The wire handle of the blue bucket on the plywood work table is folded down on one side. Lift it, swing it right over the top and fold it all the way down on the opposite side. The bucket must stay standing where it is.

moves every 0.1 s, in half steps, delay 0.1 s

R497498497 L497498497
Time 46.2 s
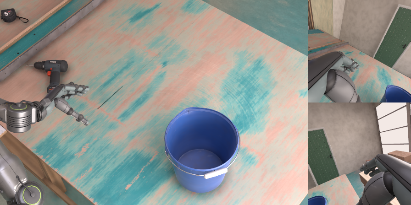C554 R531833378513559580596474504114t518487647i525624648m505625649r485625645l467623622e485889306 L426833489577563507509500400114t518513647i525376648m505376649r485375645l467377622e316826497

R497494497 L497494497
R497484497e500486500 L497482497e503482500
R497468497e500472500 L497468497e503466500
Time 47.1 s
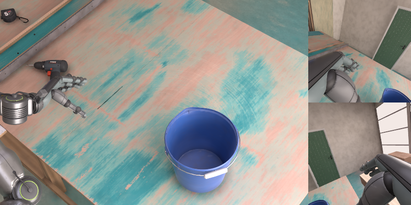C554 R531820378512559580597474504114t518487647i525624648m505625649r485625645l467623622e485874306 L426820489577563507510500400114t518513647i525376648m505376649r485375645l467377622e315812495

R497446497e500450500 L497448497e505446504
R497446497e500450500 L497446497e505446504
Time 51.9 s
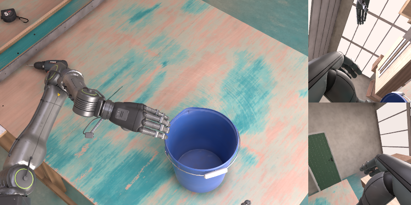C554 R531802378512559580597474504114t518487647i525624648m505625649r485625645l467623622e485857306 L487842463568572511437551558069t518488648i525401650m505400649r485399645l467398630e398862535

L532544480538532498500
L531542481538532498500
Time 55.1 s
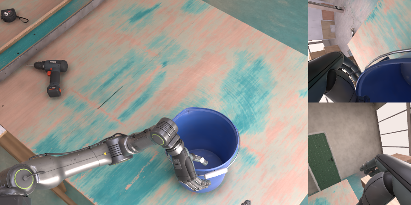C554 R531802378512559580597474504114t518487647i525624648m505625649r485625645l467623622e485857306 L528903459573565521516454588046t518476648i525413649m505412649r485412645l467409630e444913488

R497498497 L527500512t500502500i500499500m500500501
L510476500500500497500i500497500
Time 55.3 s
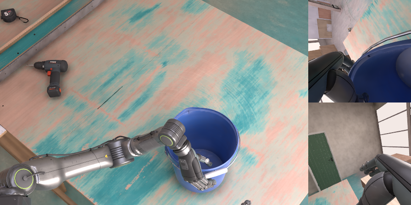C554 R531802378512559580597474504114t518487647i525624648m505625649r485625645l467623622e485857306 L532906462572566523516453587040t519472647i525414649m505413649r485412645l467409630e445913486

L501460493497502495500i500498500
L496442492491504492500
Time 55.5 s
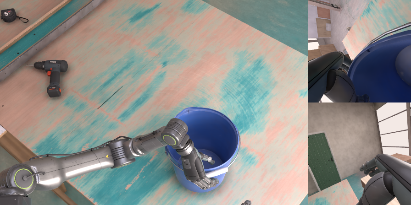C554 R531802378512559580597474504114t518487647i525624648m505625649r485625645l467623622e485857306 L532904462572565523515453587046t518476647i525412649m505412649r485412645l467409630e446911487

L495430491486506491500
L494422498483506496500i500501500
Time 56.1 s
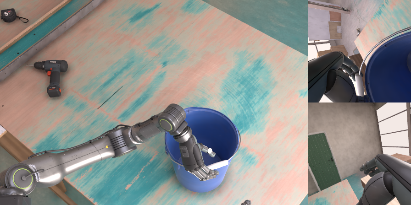C554 R531802378512559580597474504114t518487647i525624648m505625649r485625645l467623622e485857306 L532886462574567510518466592046t518476648i525412649m505412649r485412645l467409630e447897496

L495406563465498520500
L492410579462498523500
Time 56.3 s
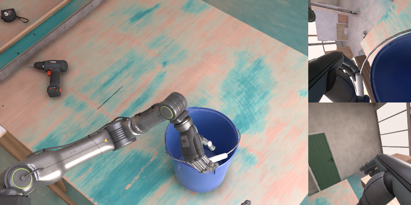C554 R531802378512559580597474504114t518487647i525624648m505625649r485625645l467623622e485857306 L531878466570571504520476595046t518476648i525412649m505412649r485412645l467409630e447889499

L487418593461498522500
L483434602461498522500
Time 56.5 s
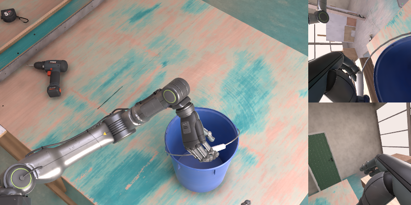C554 R531802378512559580597474504114t518487647i525624648m505625649r485625645l467623622e485857306 L530871473565576495520488597046t518476648i525412649m505412649r485412645l467409630e446880503

L479450607459496521500i500501500
L477468603458494520500
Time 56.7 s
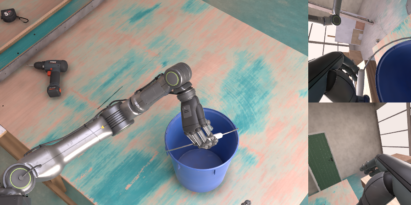C554 R531802378512559580597474504114t518487647i525624648m505625649r485625645l467623622e485857306 L529866481560579486521501598046t518476648i525412649m505412649r485412645l467409630e444874506

L475482596458492517500
L478492586458490517500
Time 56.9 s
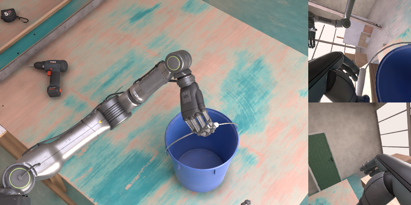C554 R531802378512559580597474504114t518487647i525624648m505625649r485625645l467623622e485857306 L527864490556580477519515597046t518476648i525413649m505412649r485412645l467409630e442870509

L480500571462490515500
L487502547473492511500
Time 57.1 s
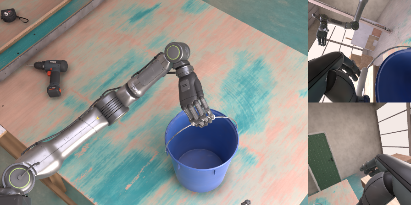C554 R531802378512559580597474504114t518487647i525624648m505625649r485625645l467623622e485857306 L525863497552579468515528595046t518476648i525413649m505412649r485412645l467409630e440868511

hold
hold
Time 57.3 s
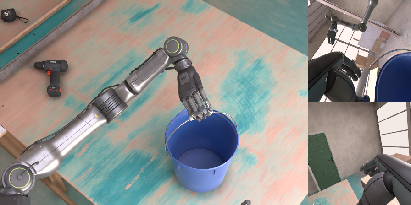C554 R531802378512559580597474504114t518487647i525624648m505625649r485625645l467623622e485857306 L524864501550578462512537592046t518476648i525413649m505412649r485412645l467409630e439867512

L495496496
hold
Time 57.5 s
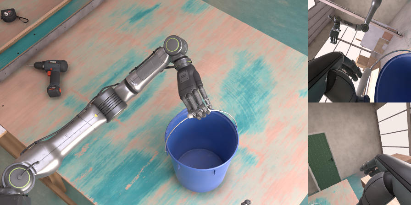C554 R531802378512559580597474504114t518487647i525624648m505625649r485625645l467623622e485857306 L524864501550578462511538592046t518476648i525413649m505412649r485412645l467409630e439867512

hold
L491510521492494504500t500502501i500497500m500498500r500497500l500498500
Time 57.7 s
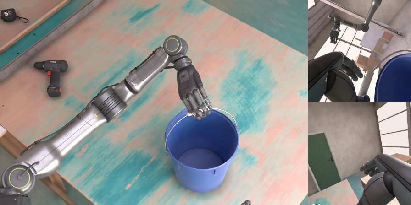C554 R531802378512559580597474504114t518487647i525624648m505625649r485625645l467623622e485857306 L524863501550578462511537592046t518477648i525413649m505412649r485412645l467409630e439867512

L486524545481490507500t500504501i500495500m500496500r500496500l500496500
L482536563475488511500i500496500
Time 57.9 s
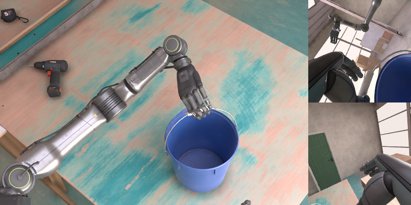C554 R531802378512559580597474504114t518487647i525624648m505625649r485625645l467623622e485857306 L523864503550577461509539591048t518478648i525412649m505411649r485411645l467409630e438867513

L479542566474488510500t500502500
L479550563478486508500
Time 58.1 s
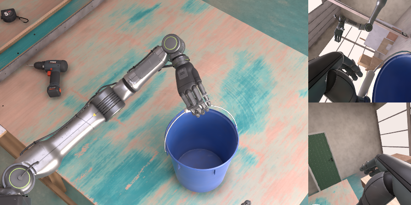C554 R531802378512559580597474504114t518487647i525624648m505625649r485625645l467623622e485857306 L522868509549576457505547588053t518480648i525409649m505409649r485408645l467406630e437867514

L480558559481486505500
L481568554483488504500
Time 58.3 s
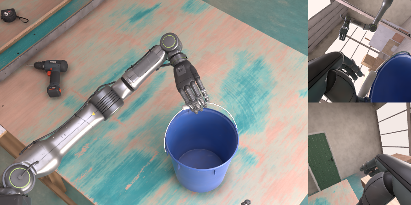C554 R531802378512559580597474504114t518487647i525624648m505625649r485625645l467623622e485857306 L520873516549573453500554584054t518481648i525409649m505408649r485408645l467406630e435868515

L483576548487488503500
L486580535489490501500
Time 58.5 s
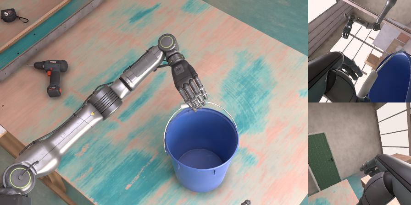C554 R531802378512559580597474504114t518487647i525624648m505625649r485625645l467623622e485857305 L520878519550572451497558582054t518481648i525409649m505408649r485408645l467406630e435869516

L488582524491492498500
L490580509493494496500
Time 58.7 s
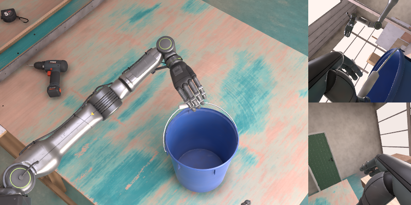C554 R531802378512559580597474504114t518487647i525624648m505625649r485625645l467623622e485857305 L519885523551570450495560580054t518481648i525409649m505408649r485408645l467406630e435870515

L490576497495494496500t500499500
L488568490497492495500
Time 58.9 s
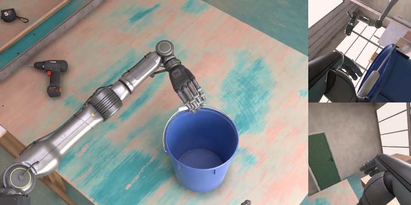C554 R531802378512559580597474504114t518487647i525624648m505625649r485625645l467623622e485857305 L519892524553568449494562578055t518481648i525409649m505408649r485408645l467406630e433875516

L486558489495492493500
L485546487496490492500
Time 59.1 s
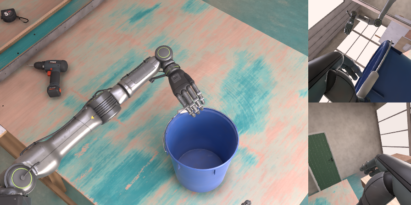C554 R531802378512559580597474504114t518487647i525624648m505625649r485625645l467623622e485857305 L518899524556567450493563577054t518481648i525409649m505408649r485408645l467406630e428883518

L485534487496490492500t499498499
L487520487t500499500
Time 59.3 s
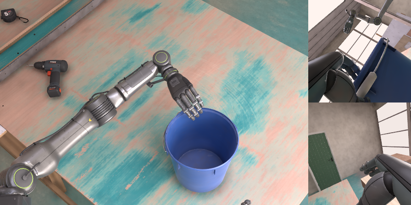C554 R531802378512559580597474504114t518487647i525624648m505625649r485625645l467623622e485857305 L518902523558565451492564576054t518480648i525409649m505408649r485408645l467406630e423890520

hold
L495500493497500497500t500501500
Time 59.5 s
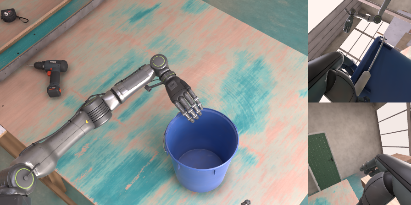C554 R531802378512559580597474504114t518487647i525624648m505625649r485625645l467623622e485857305 L517904522560564452492565576053t518479648i525409649m505408649r485408645l467406630e421892521

L497498495498500499500
hold
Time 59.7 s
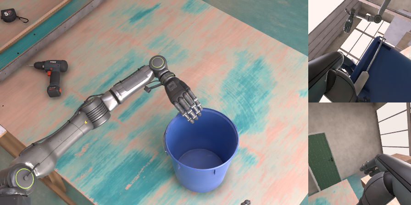C554 R531802378512559580597474504114t518487647i525624648m505625649r485625645l467623622e485857305 L517904522560564451492565575053t518480648i525409649m505408649r485408645l467406630e421893521

hold
hold
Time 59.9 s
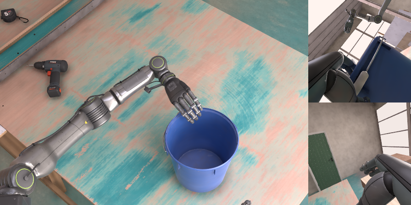C554 R531802378512559580597474504114t518487647i525624648m505625649r485625645l467623622e485857305 L517904522560563451492565575054t518480648i525409649m505408649r485408645l467406630e420893521

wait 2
L494494495
L492494494
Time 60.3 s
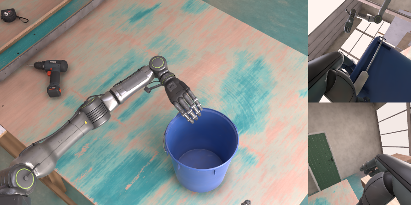C554 R531802378512559580597474504114t518487647i525624648m505625649r485625645l467623622e485857306 L517904522560563451492565575054t518480648i525409649m505408649r485408645l467406630e420893521

hold
hold
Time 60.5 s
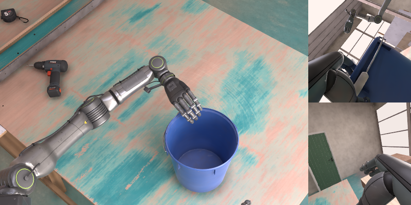C554 R531802378512559580597474504114t518487647i525624648m505625649r485625645l467623622e485857305 L516904522560564451492565575054t518481648i525409649m505408649r485408645l467406630e419893521

L497494495
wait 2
L486486504498496499500t500503500i500497500m500497500r500496500l500496500
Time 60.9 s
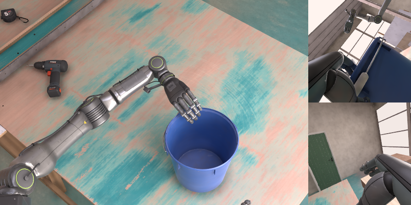C554 R531802378512559580597474504114t518487647i525624648m505625649r485625645l467623622e485857305 L516904522560563451492565575054t518481648i525409649m505408649r485408645l467406630e419893521

L473474514498490499500t500507500i500493500m500493500r500493500l500493500
L461462522496486499500t500511500i500490500m500490500r500490500l500490500
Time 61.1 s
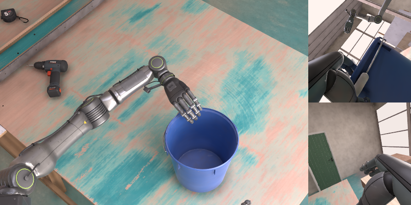C554 R531802378512559580597474504114t518487647i525624648m505625649r485625645l467623622e485857305 L516903522561563452491566575057t518482648i525407649m505407650r485406645l467403630e416894523

L456454525496486499500t500511500i500489500m500489500r500489500l501493500
L454448527496486499500t500511500i500489500m500489500r500489500l501494499
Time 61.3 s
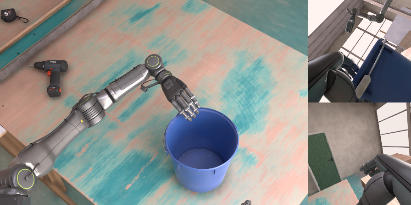C554 R531802378512559580597474504114t518487647i525624648m505625649r485625645l467623622e485857305 L513900525563563454488566574070t518489648i525400649m505400650r485400645l467396630e410894526

L454446530496486499500t500510500i500489500m500489500r500489500l500491497
L453444531496486499500t500510500i500490500m500490500r500490500l499490496
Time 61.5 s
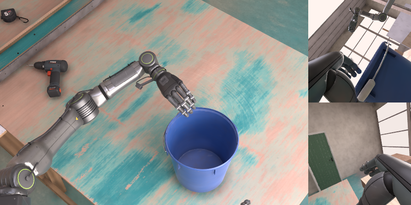C554 R531802378512559580597474504114t518487647i525624648m505625649r485625645l467623622e485857305 L509895527565562456485567573084t518495648i525393650m505393650r485393645l468393630e404892529

L452442533494486501500
L452440536494488501500
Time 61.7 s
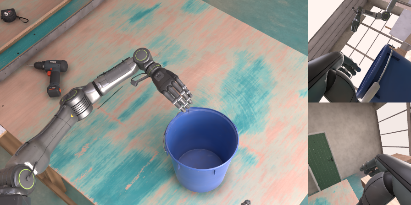C554 R531802378512559580597474504114t518487647i525624648m505625649r485625645l467623622e485857305 L506891530566562458482568571097t518502648i525387650m505387650r485386645l467388628e398889532

L452438536494488501500
L454438537494488501500
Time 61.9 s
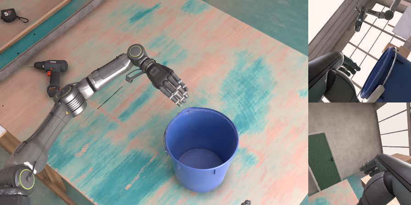C554 R531802378512559580597474504114t518487647i525624648m505625649r485625645l467623622e485857305 L502886534568561459479569569100t517504648i525385650m505385650r485385645l467387627e393886534

L458442535494488501500
L468458523
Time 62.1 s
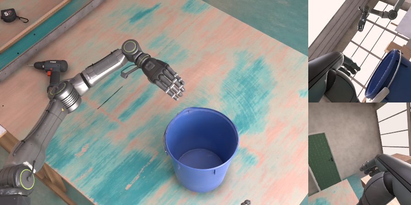C554 R531802378512559580597474504114t518487647i525624648m505625649r485625645l467623622e485857305 L498881537569561461476570567100t517504648i525385650m505385650r485385645l467387627e388882536

hold
hold
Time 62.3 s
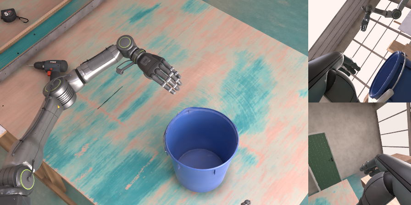C554 R531802378512559580597474504114t518487647i525624648m505625649r485625645l467623622e485857305 L496878540570561462475571566100t517504648i525385650m505385650r485385645l467387627e386880537

hold
hold
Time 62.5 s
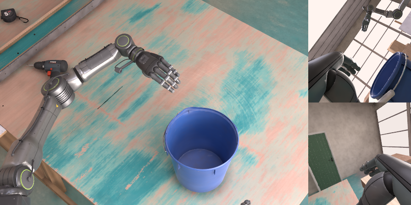C554 R531802378512559580597474504114t518487647i525624648m505625649r485625645l467623622e485857305 L496877540570561462475571566100t517504648i525385650m505385650r485385645l467387627e386880537

L497496497
hold
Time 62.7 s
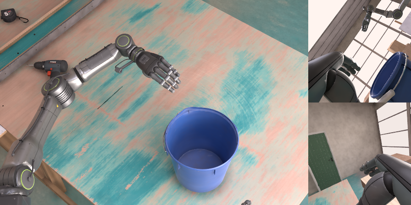C554 R531802378512559580597474504114t518487647i525624648m505625649r485625645l467623622e485857305 L496877540570560462475571566100t517504648i525385650m505385650r485385645l467387627e386880537

hold
hold
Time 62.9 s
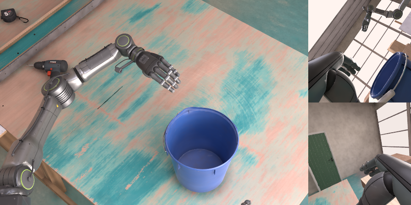C554 R531802378512559580597474504114t518487647i525624648m505625649r485625645l467623622e485857305 L496877540570560462475571566100t517504648i525385650m505385650r485385645l467387627e386880537

hold
hold
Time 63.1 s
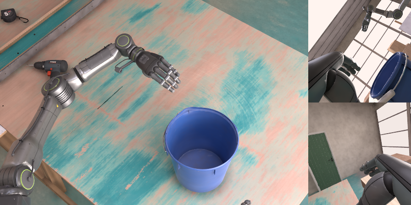C554 R531802378512559580597474504114t518487647i525624648m505625649r485625645l467623622e485857305 L496877540570560462475571566100t517504648i525385650m505385650r485385645l467387627e386880537

hold
hold
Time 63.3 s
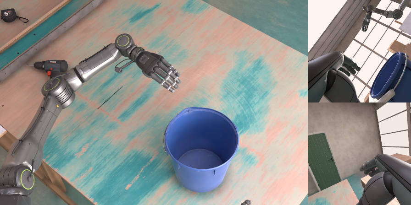C554 R531802378512559580597474504114t518487647i525624648m505625649r485625645l467623622e485857305 L496877540570560462475571566100t517504648i525385650m505385650r485385645l467387627e386880537

done
